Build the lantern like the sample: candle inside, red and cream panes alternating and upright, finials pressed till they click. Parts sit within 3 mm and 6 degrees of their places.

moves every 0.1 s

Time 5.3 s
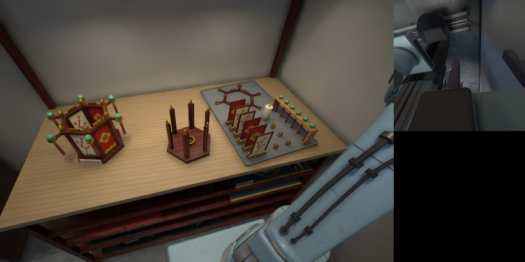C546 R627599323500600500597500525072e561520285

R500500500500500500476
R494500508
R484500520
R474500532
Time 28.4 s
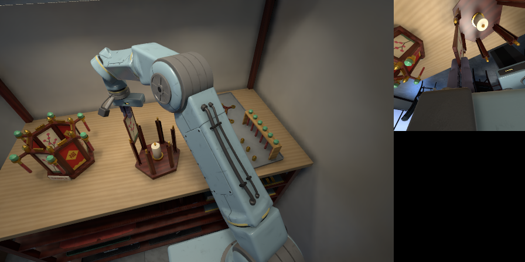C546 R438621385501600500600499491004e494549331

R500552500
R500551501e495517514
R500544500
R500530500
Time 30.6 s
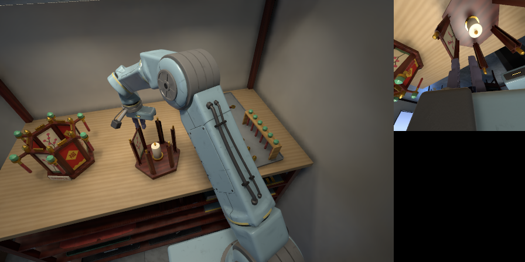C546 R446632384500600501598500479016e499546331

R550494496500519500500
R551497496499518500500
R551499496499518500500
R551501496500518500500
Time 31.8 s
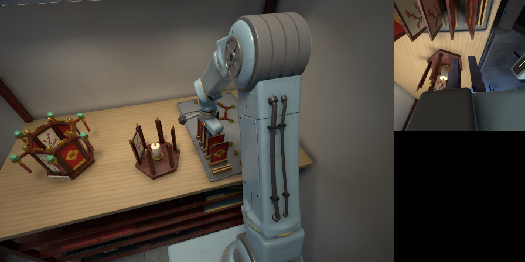C546 R512635378500600500549500413016e527530320

R538522497500513500500
R525523498500509500500
R512515499
R504505499500501499500
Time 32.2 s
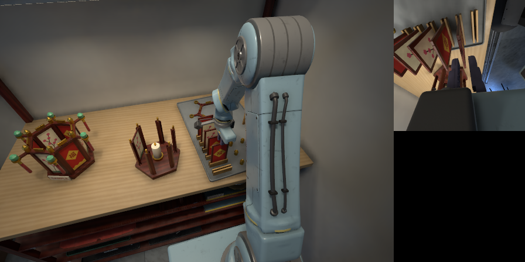C546 R526645377500600500532500405016e531532324

R500500499
hold
R500500501
hold
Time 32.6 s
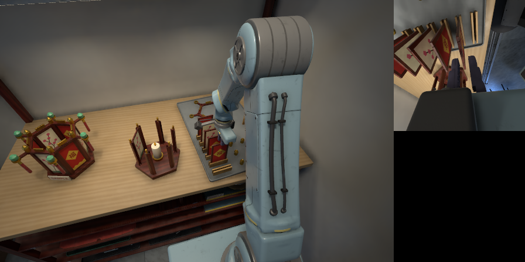C546 R527645377501600500532500405016e531532325

R500502500
R500506500
R500511500
R500515501
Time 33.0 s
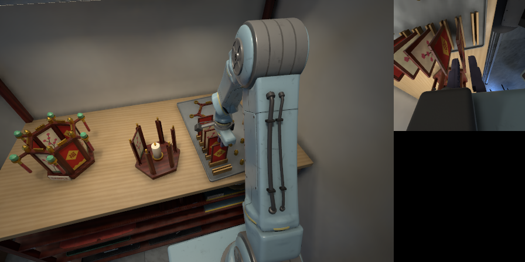C546 R527648377501600500532500405016e530533326

R500514500500500500497
R501509498
R501504497
hold
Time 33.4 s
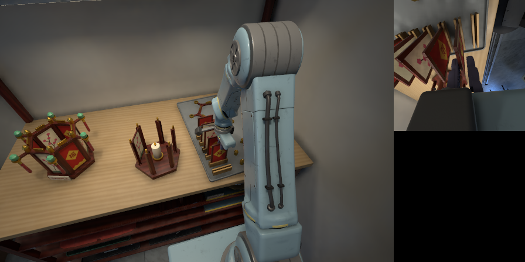C546 R527652376501600500532500405013e530535329

hold
R500500500500500500487
hold
hold
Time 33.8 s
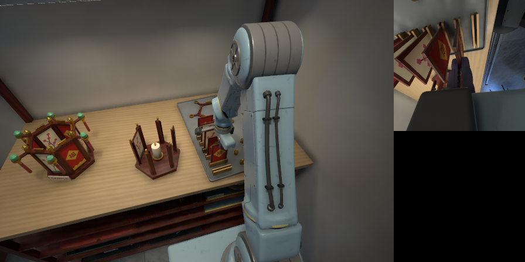C546 R527652376501600500532500405004e530535329

hold
hold
hold
hold
hold
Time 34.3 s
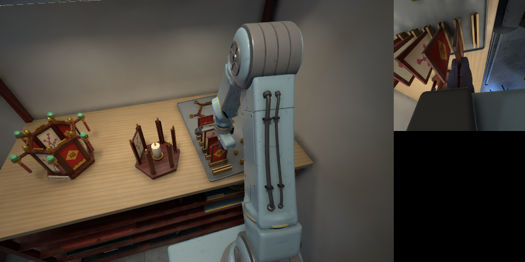C546 R527652376501600500532500405004e530535329

R500484500
R500468500
R499457499
R497453500500501500500
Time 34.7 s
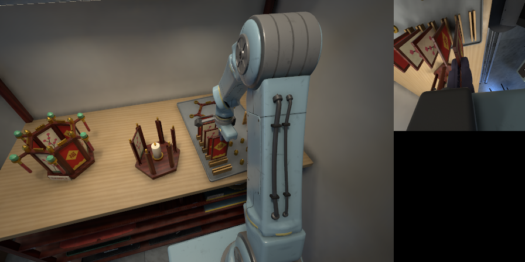C546 R527638376501600500532500405004e531530321

R488452499499506500500
R476456497500511500500
R466461496500514500500
R461464495500515500500
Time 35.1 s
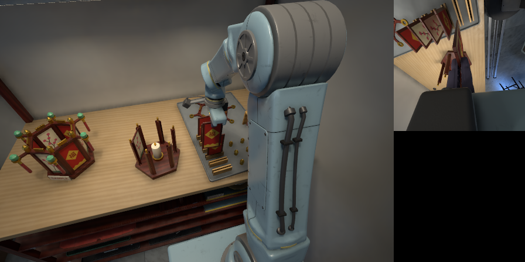C546 R515619375501600500515500401004e529524309

R459467496500515500500
R457468495500515500500
R455470495500515500500
R454472495500514501500
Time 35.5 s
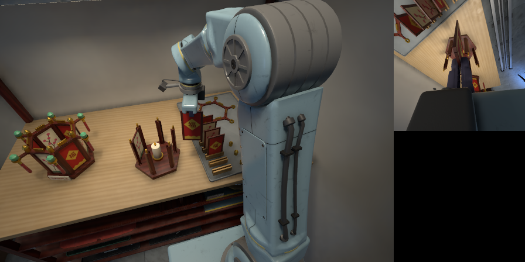C546 R498606373501600500495500400004e524523303

R453474495500514501500
R453476494500515500500
R451479494500515500500
R450482494500514500500
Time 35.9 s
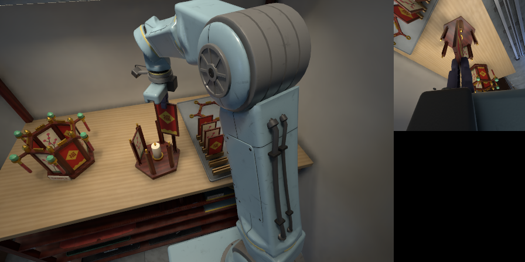C546 R475594370501600499470500405004e517524303

R448486494500514500500e479509509
R448493494500515500500
R452507495500514500500
R456519495500513501500
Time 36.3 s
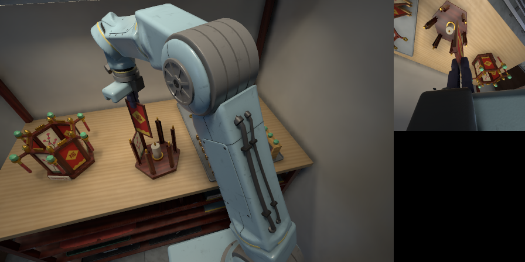C546 R453594368501600499450500413004e506529307

R471529497500511501500
R486532498500507500500
R496522499500503500500
hold
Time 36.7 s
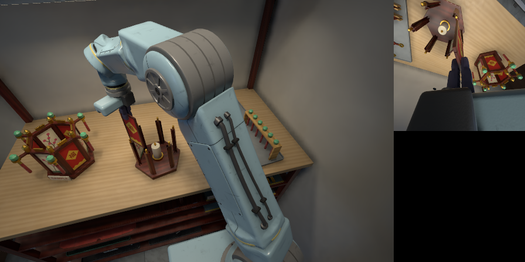C546 R447604367501600499442500418004e499533309

hold
hold
R500508501
R500516502
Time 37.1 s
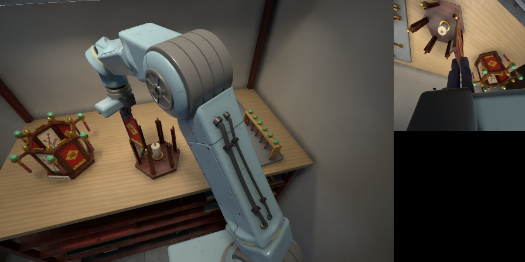C546 R447606367501600499442500418004e499533310

R500520502
R500523500
R500531500
R500541500
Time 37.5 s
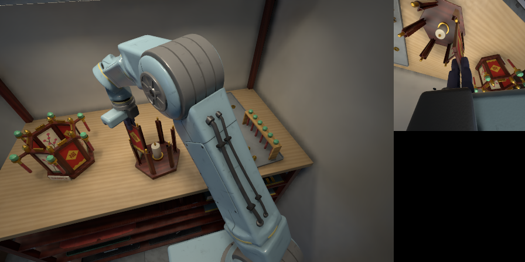C546 R447619368501600499442500418004e496535312

R500549500
R500552500
R499549500
R500545500e489516515
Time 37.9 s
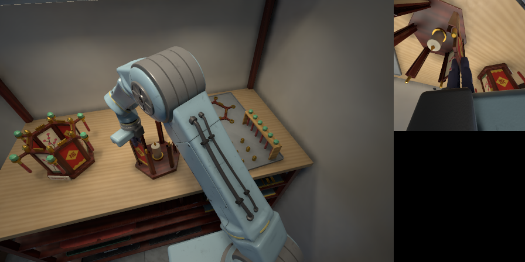C546 R447641367501600499442500418004e490542317

R500532500e494512512
R501518500
R500507500
hold
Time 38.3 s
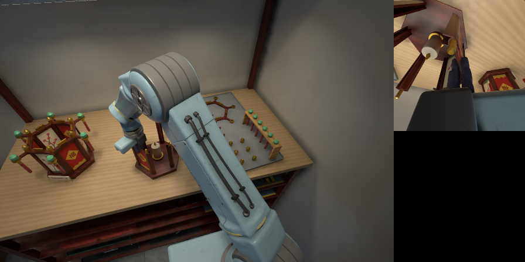C546 R447648367501600499442500418004e488545321

hold
R500501500500500500510
hold
hold
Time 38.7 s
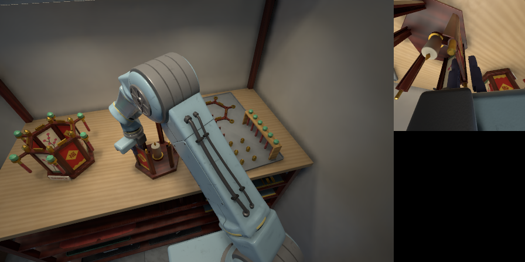C546 R447648367501600499442500418016e488546321

hold
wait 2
R501496501
R501490502
R501477502
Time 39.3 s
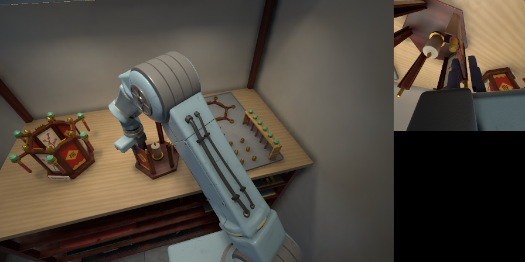C546 R447646368501600499442500418016e489545321

R502467501500499500500
R513467503500495500500
R526473507500490500500
R539482510500486500500
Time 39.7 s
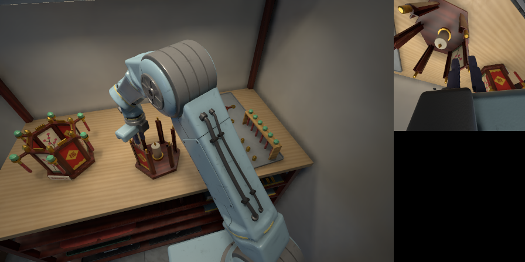C546 R453633369501600499449500414016e496538317

R546489512500484500500
R550494513500483500500
R550498513500483500500
R551501513500482500500
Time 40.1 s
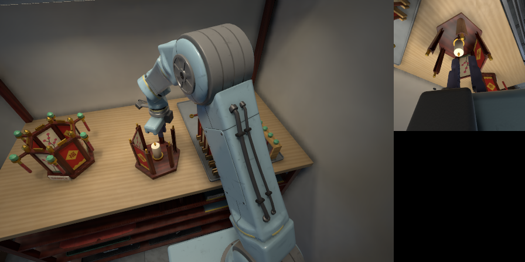C546 R474629375500600500472500404016e509533318

R550503513500482500500e529495508
R549505513500483500500
R550507514500483500500
R549509513500483500500
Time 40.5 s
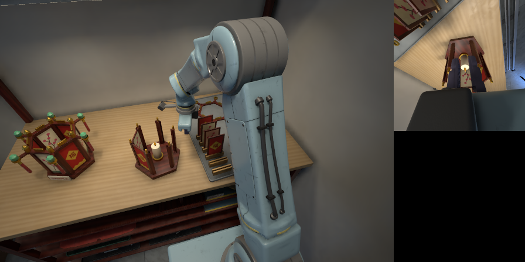C546 R496632380500600500499500400016e521531321

R549512513500483500500
R548516512500483499500
R545519512500484499500
R535523509500487500500
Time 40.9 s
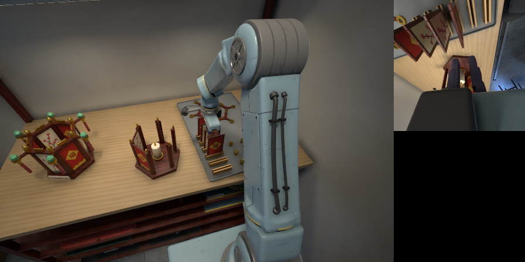C546 R517638386500600500525500403016e531533327

R524524506500492500500
R511515503
R503505501500499500500
hold
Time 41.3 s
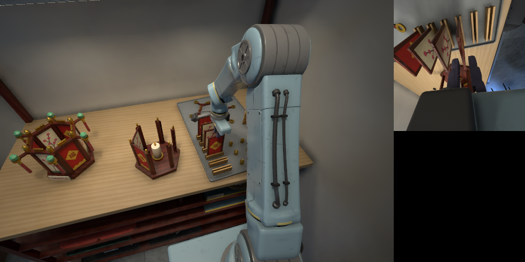C546 R523645387500600499532499405016e534536331

hold
R500503500
R500508499
R500514499
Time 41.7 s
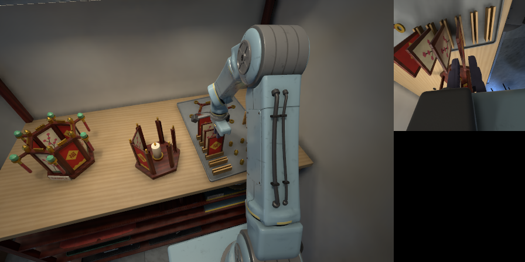C546 R523647387500600499532499405016e534537332

R500516500500500500497
R500512499
R500506497
R501502497
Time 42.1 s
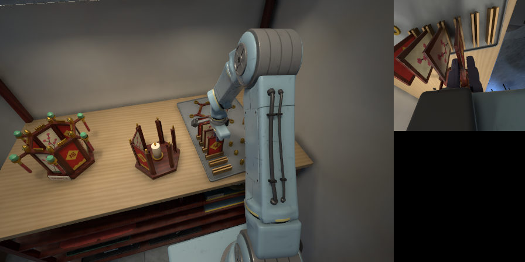C546 R523652386500600499532499405013e534539335

hold
hold
R500500500500500500487
hold
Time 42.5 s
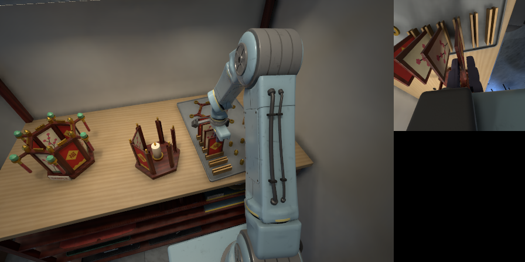C546 R523652386500600499532499405012e534539335

hold
hold
hold
hold
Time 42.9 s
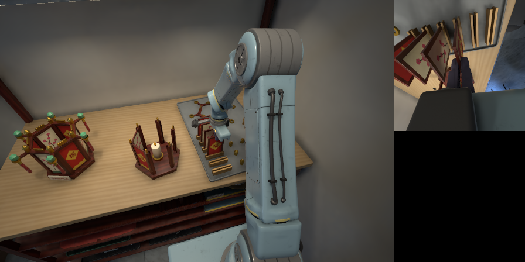C546 R523652386500600499532499405004e534539335

hold
hold
R500484500e504493491
R500467500e505486481
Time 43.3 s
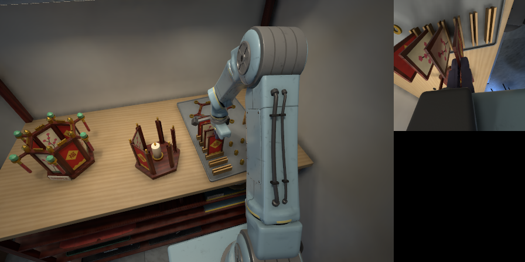C546 R523647386500600499532499405004e534538333

R500455500e504482475
R499450500e503481472
R496450501e501484474
R491452501e498487478
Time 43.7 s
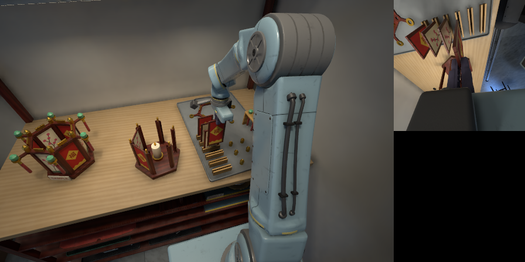C546 R522626387500600500532500405004e536530322

R479456504500499500500e494492485
R468460506500498500500
R460464508500498500500
R458468508500498500500
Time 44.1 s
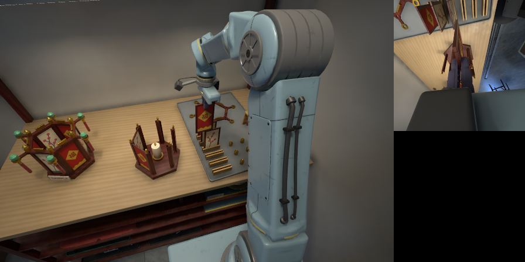C546 R508608389500600500534500406004e532528317

R456470509500498500500
R455472509500498500500
R453475509
R452478509500498500500
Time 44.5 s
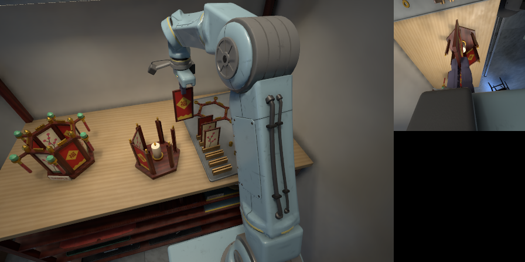C546 R487596393501600499537499407004e524531321

R451481509
R450484510501498501500
R449490510
R449497510500498500500
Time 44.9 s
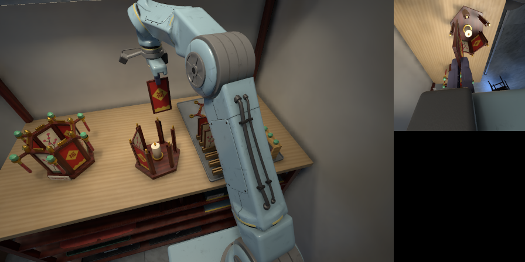C546 R465590398500600500539500408004e511539329

R451510510500498500500
R456524509500498500500
R472532506
R486534503
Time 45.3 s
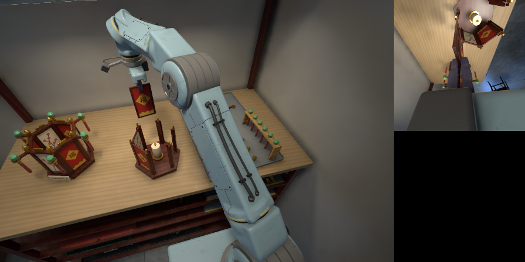C546 R450601401501600499541499409004e499551336

R497521501
R500507500
hold
hold
R499507500e504501502
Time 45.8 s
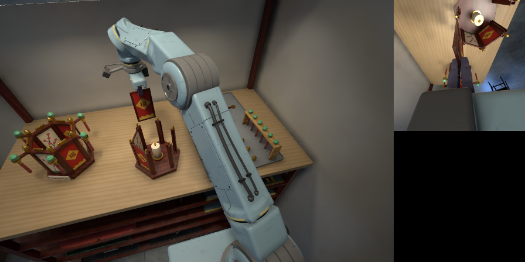C546 R449604401500600500541500409004e498552337

R499515500
R500520500
R500523500
R500532500
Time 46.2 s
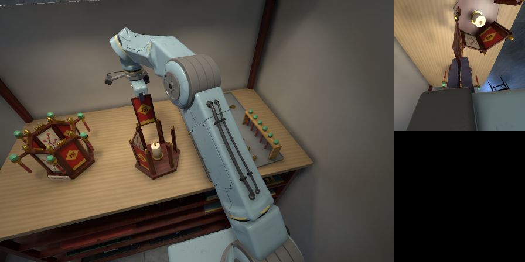C546 R449611401500600500541499409004e499553338

R500542500
R500548500
R500550500
R500550500
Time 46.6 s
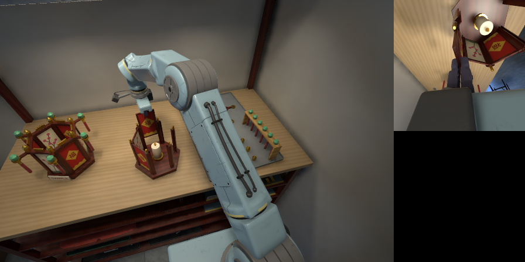C546 R449633401500600500541499409004e498557342

R500545500
R500532500
R500519500
R500507500
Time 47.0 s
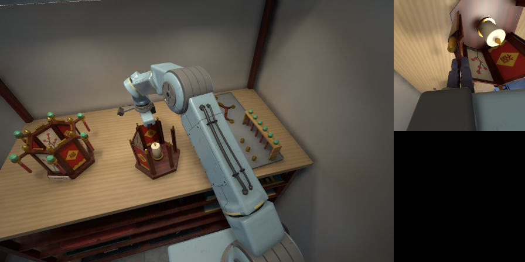C546 R449647401500600500541500409004e496562345

hold
hold
R500500500500499500510
hold
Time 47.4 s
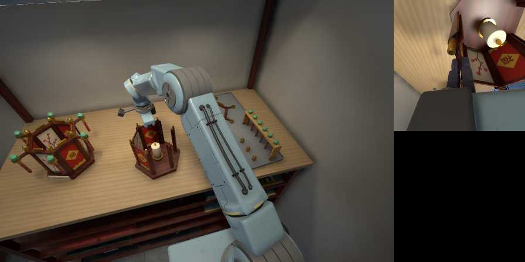C546 R449648401500600500542499409010e496562345

hold
hold
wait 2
R499496501
R499490502
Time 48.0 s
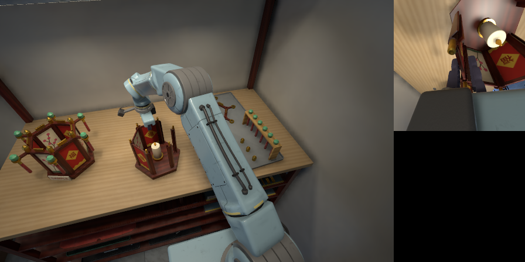C546 R449648401500600499542499409016e496562345

R500477501e506492497
R503466500
R516465499500501500500
R530473498500502500500
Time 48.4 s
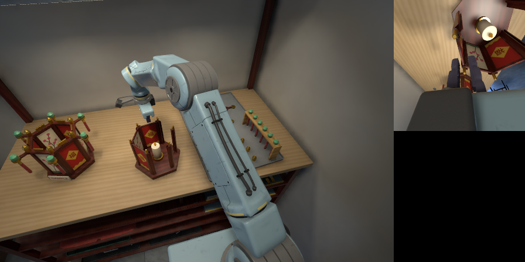C546 R451635401500600500542500409016e500557342

R543482498500502500500
R551490498500502500500
R553496498500502500500
R555499498500502500500
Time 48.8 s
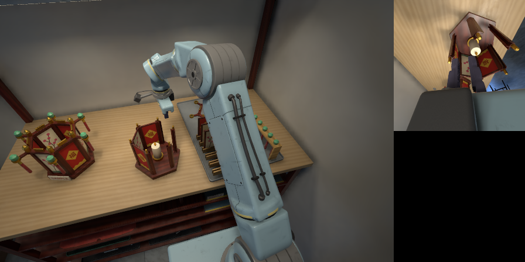C546 R472630400500600500539500408016e513546338

R553503497500503500500
R554506498e530489495
R554509498499502499500e529492497
R553511498499502499500
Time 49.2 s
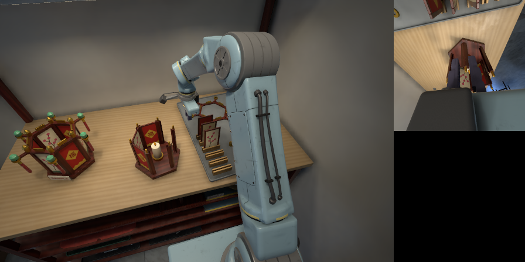C546 R493631399500600500536500407016e526540335

R550516497500502500500
R549520497500502500500
R539525498500502500500
R525526499
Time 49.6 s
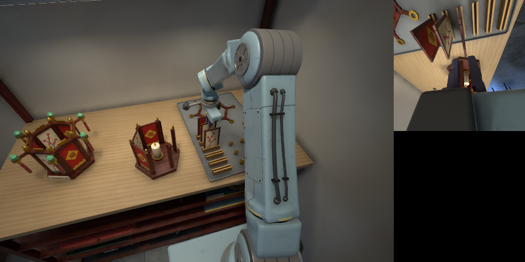C546 R515639398500600500533500406016e534540336

R512517500
hold
hold
hold
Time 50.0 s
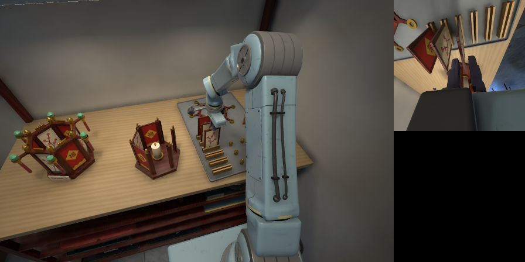C546 R519645398500600500533500405016e536541338

R500503500
R500508500
R500514500
R500516500500501500497
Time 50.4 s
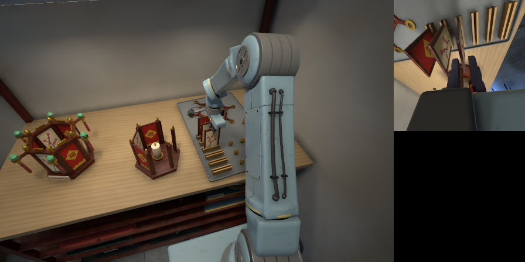C546 R519648398500600500533500405016e536543340

R501512498
R501506497
hold
hold
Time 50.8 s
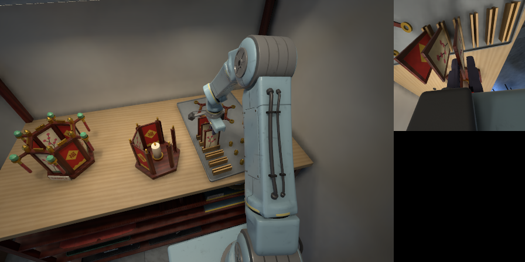C546 R520652397500600500532500405013e535544341

R500500500500500500487
R500500500
hold
hold
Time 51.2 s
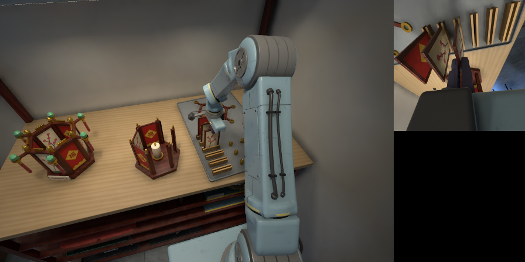C546 R520652397500600500532500405004e535544341

hold
hold
hold
hold
R500486500
